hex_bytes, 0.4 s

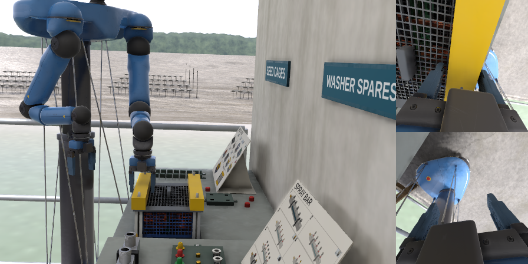R -457 464 1674, 0 100 0, -55 0 -83, 94. L -193 494 1537, 0 100 1, -100 0 -4, 68. Base. Camera 1459, 1 17 99, 100 -4 0

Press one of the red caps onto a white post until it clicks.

8008008008008008000008027FF6E8800800800470800800800
